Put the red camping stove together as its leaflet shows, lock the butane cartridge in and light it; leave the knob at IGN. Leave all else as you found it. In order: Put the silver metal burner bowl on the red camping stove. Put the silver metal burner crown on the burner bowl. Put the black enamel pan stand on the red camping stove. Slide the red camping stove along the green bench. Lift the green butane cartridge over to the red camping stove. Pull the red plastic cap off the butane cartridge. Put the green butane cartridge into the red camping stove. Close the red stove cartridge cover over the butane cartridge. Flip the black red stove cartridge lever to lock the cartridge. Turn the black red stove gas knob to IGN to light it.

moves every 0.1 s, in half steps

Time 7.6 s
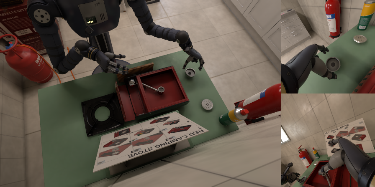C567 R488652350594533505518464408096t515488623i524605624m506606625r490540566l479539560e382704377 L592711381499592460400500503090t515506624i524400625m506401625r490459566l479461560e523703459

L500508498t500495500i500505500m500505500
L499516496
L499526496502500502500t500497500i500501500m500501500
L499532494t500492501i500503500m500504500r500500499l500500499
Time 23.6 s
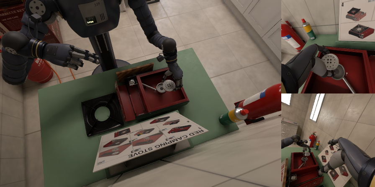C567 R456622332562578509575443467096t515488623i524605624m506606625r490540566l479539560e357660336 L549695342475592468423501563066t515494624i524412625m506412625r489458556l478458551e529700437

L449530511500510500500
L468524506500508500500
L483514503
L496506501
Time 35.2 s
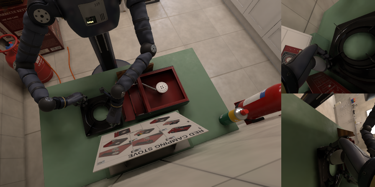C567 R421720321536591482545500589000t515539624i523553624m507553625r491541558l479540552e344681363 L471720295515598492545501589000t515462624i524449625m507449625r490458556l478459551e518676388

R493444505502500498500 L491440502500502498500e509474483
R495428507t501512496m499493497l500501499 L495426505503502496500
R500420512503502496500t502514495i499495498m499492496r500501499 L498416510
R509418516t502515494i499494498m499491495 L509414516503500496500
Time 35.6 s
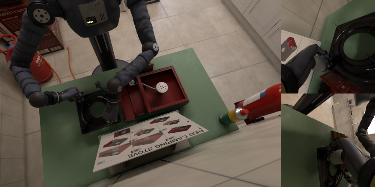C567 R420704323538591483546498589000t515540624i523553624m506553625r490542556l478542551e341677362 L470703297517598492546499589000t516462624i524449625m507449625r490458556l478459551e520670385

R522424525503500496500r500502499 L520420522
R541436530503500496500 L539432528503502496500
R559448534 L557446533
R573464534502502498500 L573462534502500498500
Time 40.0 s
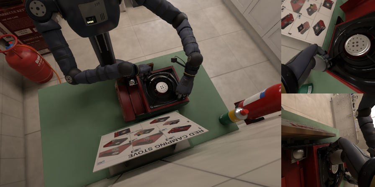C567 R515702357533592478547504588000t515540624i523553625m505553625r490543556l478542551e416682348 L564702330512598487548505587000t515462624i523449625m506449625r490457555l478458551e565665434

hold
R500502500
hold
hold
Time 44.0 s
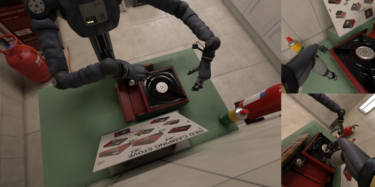C567 R504671341511599507594488531024t515527624i523566626m506566625r490541566l479539559e410668334 L582696350462591485487511599096t515509624i524398625m506398625r490460566l478461559e569662453

R477472463521532508500 L507552540503478527500
R475472463519532506500 L493558537503478527500
R475472463519530506500 L482560531503480525500
R473472460521530508500 L475556524504482521500
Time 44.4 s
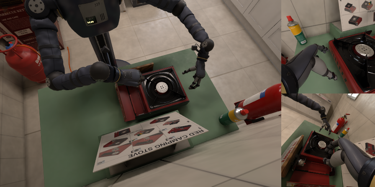C567 R498665334509598520599490507024t515527624i523566626m506566625r490541566l479539559e406665332 L579708357448583480470504595096t515509624i524398625m506398625r490460566l478461559e566665461

R473472458521530508500 L475548516503486517500
R473472460521528506500 L480534508502492513500
R473474460521528508500 L487520504501496506500
R476476465519526508500 L494508501502498502500
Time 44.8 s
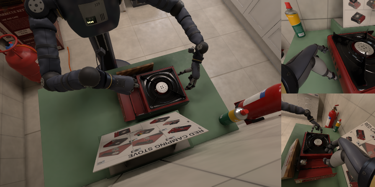C567 R493659325509594533599496484024t515527624i523566626m506566625r490541566l479539559e402662329 L576714359443579478464500593096t515509624i524398625m506398625r490460566l478461559e564668465

R479480472515522505500
R484486479509516504500
R490490486506508503500
R497494495504504501500
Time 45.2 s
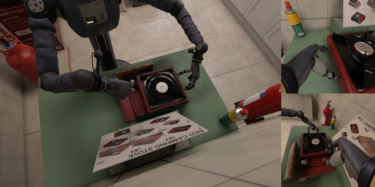C567 R490656322510592539597500474024t515527624i523566626m506566625r490541566l479539559e400660328 L575714359443579478464500593096t515509624i524398625m506398625r490460566l478461559e564668465

hold
hold
hold
hold
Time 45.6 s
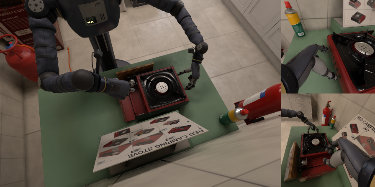C567 R490656322511591539596500473024t515527624i523566626m506566625r490541566l479539559e400660328 L575714359443579478464500593096t515509624i524398625m506398625r490460566l478461559e564668465

L498500500
L494500497500498500500
L491500496
L490500498
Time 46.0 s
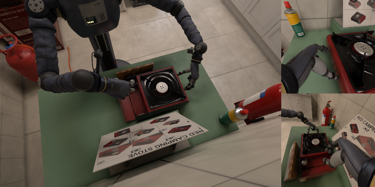C567 R490656322511591539596500473024t515527624i523566626m506566625r490541566l479539559e400660328 L574714358443579477463500593096t515509624i524398625m506398625r490460566l478461559e564668465

L490500498500498500500
L491500496
L491500496
L491500496
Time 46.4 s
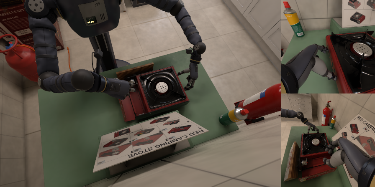C567 R490656322511591539596500473024t515527624i523566626m506566625r490541566l479539559e400660328 L573714358443579477462500593096t512509624i524398625m506398625r490460566l478461559e564668465

L489500496t503499500
L485500495t504499501
L483500493t505498501
L481502492500500502500t507498501
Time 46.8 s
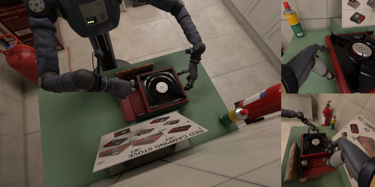C567 R491656322511591539596500473024t515527624i523566626m506566625r490541566l479539559e401660328 L572714357444579477462500592096t510510623i522398625m506398625r490460566l478461559e564668465

R496500497 L477502492t508498501
L477502494t510497502i503500501
L479502492t511497502
R494500499 Lt512497502i504501501
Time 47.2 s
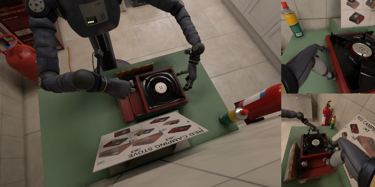C567 R490656322511591539596500473024t515527624i523566626m506566625r490541566l479539559e401660328 L571714356444579477462500593096t510510623i522397625m506398625r490460566l478461559e564668465

R496500499 L485502495500498502500t512497501
Lt508497501i502501500m500501500
Lt505493502i500504501m500503500r500500499
Lt503490503i500504501m500504500r500500497l501500497
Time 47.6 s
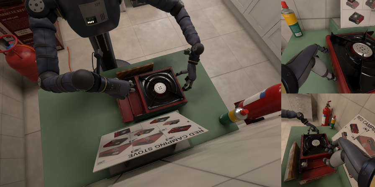C567 R490656322511591539596500473024t515527624i523566626m506566625r490541566l479539559e400660328 L570714356443579477462500592094t511509623i523401626m506400625r490460565l478461559e564668465

L488500498t503492502i500501500m500502500
L483502495t504496502r500500497
L475502491t505499501i501498500m500498501r500499498l500499498e500496500
L462502487t506499501m500498500
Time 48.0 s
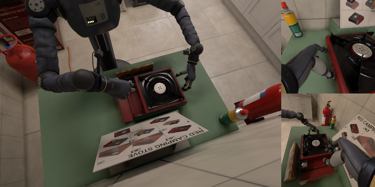C567 R491656322511591539596500473024t515527624i523566626m506566625r490541566l479539559e400660328 L569714355444579476461500592091t508506624i520400626m506400626r490459562l479460555e564667465

L450502484t507500501l501500500
L441502480r500500501l500501501
L437502478i504500500
L433502477l500500501
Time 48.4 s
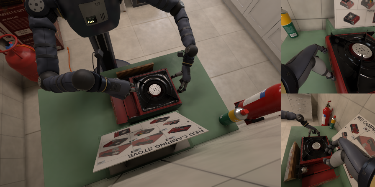C567 R490656322511591539596500473024t515527624i523566626m506566625r490541566l479539559e400660328 L560714352444579476461500592094t507507624i520398625m506399625r490459562l478461556e564668464

L429502476t508500501m500499500r500500501
L427500478l501500501
L423500475r500500501
L423500475t509500501r500500501l500500501
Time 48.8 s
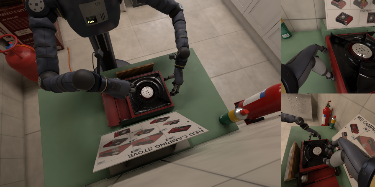C567 R491656322511591539596500473024t515527624i523566626m506566625r490541566l479539559e400659328 L547714347444579476461500592095t506507623i520397625m506398625r490459563l479461557e562671462

L421500477
L423500477l500500501
L425500477t509500501
L423500477r500501501
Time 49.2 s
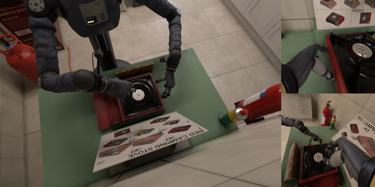C567 R490656322511591539596500473024t515527624i523566626m506566625r490541566l479539559e400659328 L535714343444579476461500592095t506508623i521396625m506398625r490459564l479461558e560676458

L425500477
L427498478
L434500481
L444500483
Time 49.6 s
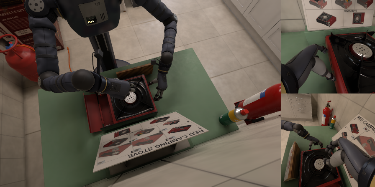C567 R490656322511591539596500473024t515527624i523566626m506566625r490541566l479539559e400659328 L523715339444579476461500592096t507508623i521396625m506398625r490460565l479461558e555681453

L458498488
L467498492
hold
L484500497
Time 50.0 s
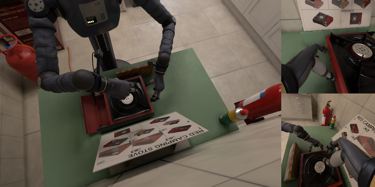C567 R490656322511591539596500473024t515527624i523566626m506566625r490541566l479539559e400659328 L520714338444579476461500592096t507508623i521397625m506398625r490460565l479461558e553684451

hold
hold
hold
L496498501
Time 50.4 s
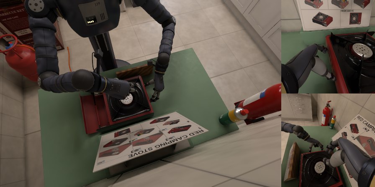C567 R490656322511591539596500473024t515527624i523566626m506566625r490541566l479539559e400659328 L519715338443579476461500592096t508508623i522397625m506398625r490460565l479461558e553684451

L504494503500498500500
L515490505500496498500
L529484510503494496500
L536474513505488493500t502501500i500499500m500499500r500500501l500500501
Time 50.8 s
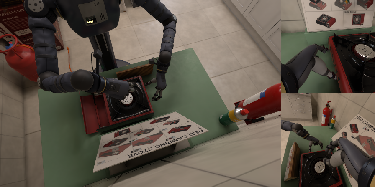C567 R490656322511591539596500473024t515527624i523566626m506566625r490541566l479539559e400659328 L524712340446580475458500591094t515508624i524398625m506398625r490460565l479461558e554682453

L536462515506484489500
L520472510506488491500
hold
hold
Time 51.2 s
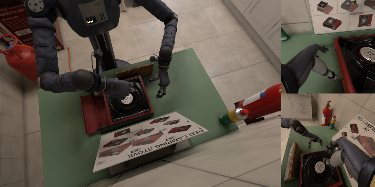C567 R490656322511591539596500473024t515527624i523566626m506566625r490541566l479539559e400660328 L528707341452584474451499587096t515509624i524397625m506398625r490460566l479461559e556680454

hold
L502492502502498498500
L504478503505494497500
L505458505509490494500
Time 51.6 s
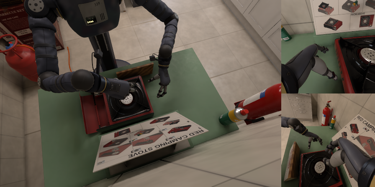C567 R490656322511591539596500473024t515527624i523566626m506566625r490541566l479539559e400659328 L528705342454585475449497586096t515509624i524397625m506398625r490460566l479461559e557680453

L507442505514488492500
L511422508516488491500
L514408511516488493500
L516400513511492494500
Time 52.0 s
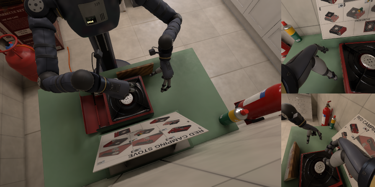C567 R490656322511591539596500473024t515527624i523566626m506566625r490541566l479539559e400659328 L531687344461590480441492580096t515509624i524397625m506398625r490460566l479461559e560675445

L518400514509496498500
L523402517504500501500
L530404522497506504500
L539410530493510507500
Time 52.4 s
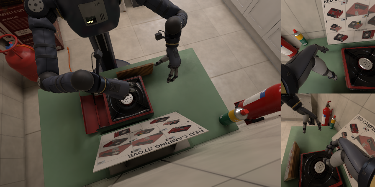C567 R490656321511591539596500473024t515527624i523566626m506566625r490541566l479539559e400659328 L537666348460590481442491581096t515509624i524397625m506398625r490460566l479461559e566666441

L546418535490514510500
L553428541486518511500
L559440544483520513500
L557454543483518513500
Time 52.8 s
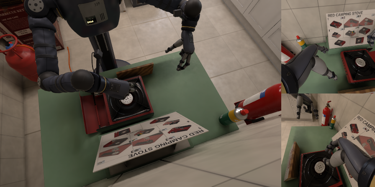C567 R490656322511591539596500473024t515527624i523566626m506566625r490541566l479539559e400660328 L548651357450584478454496589096t515509624i524397625m506398625r490460566l479461559e570659452

L550464538486516511500
L534478525488512508500
L520488514493508505500
L509496506497504504500
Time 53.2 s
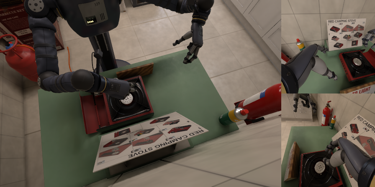C567 R490656322511591539596500473024t515527624i523566626m506566625r490541566l479539559e400660328 L555646362444579476461500592096t515509624i524397625m506398625r490460566l479461559e569659460

L502498502
hold
hold
B500500499
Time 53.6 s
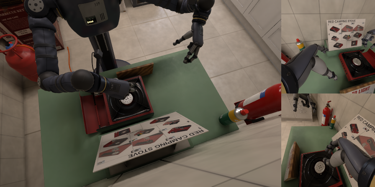C567 R490656322511591539596500473024t515527624i523566626m506566625r490541566l479539559e400659328 L555646362443579476461500592096t515509624i524397625m506398625r490460566l479461559e569659460

B504500491
B510500476
R499502496 L499502494 B517499458
B522499444
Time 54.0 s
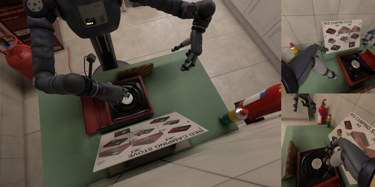C567 R482656313514591538594500465024t515527624i523566626m506566625r490541566l479539559e395659327 L550646348441579480469500595096t515509624i524397625m506398625r490460566l479461559e571659448

R496504491 B526498435
R494500497 L497500495 B528498431
B528498431
L498498502 B526498437
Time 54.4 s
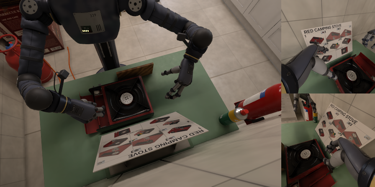C567 R458656295521591535585500447024t515527624i523566626m506566625r490541566l479539559e377660326 L532647315439579493488500599096t515509624i524397625m506398625r490460566l479461559e574659410

B522499446
B516499461
R503498505 L503498507 B509499477
hold
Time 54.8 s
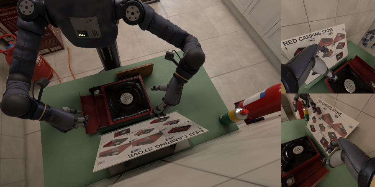C567 R445656287525591533579500439024t515527624i523566626m506566625r490541566l479539559e365660328 L520647300438579499499500600096t515509624i524397625m506398625r490460566l479461559e571659386

L505498507
R506498503
L502500500
hold
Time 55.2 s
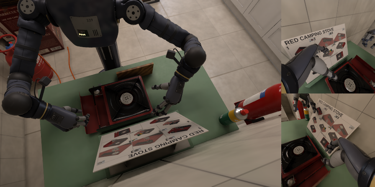C567 R446656288525591533579500439024t515527624i523566626m506566625r490541566l479539559e366659328 L522646301438579499498500600096t515509624i524397625m506398625r490460566l479461559e571659386

hold
hold
hold
hold
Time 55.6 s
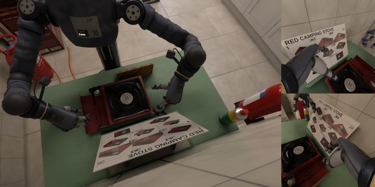C567 R446656288525591533579500439024t515527624i523566626m506566625r490541566l479539559e366659328 L522646302438579499498500600096t515509624i524397625m506398625r490460566l479461559e571659387

R498500500
R500500500 L504502499500500502500t500498501m500501500 B500500500
L514504501497502504500t500493502i500502501m500503501r500500499l500500499
L531508500497506507500t500498501i500499500m500501500r499500500l500500501
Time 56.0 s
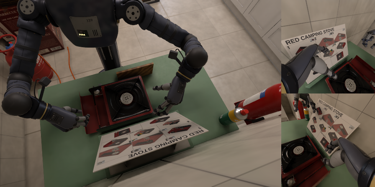C567 R446656288525591533579500439024t515527624i523566626m506566625r490541566l479539559e366659328 L524647302437577499499501600091t515505625i524398626m506399626r490460565l478461559e571660388

L551516500495510515500t500494501i500502500m500503500r500500499l501500500
L571524499494510519500t500491502i500504501m500505500r500500497l501500497
L589530503494510523500t500504499i500498499m500499500r500500501l500501500
L597534506495508526500l500500501
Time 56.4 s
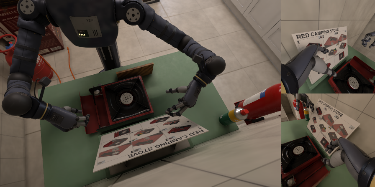C567 R447656288525591533579500439024t515527624i523566626m506566625r490541566l479539559e366659328 L540652302425566500506506600086t515503626i524403627m506401626r490460565l479461558e569666391

L597538513495504526500r500500502l500500502
L599540517498498522500
L595540522500494520500
L593542526501490518500
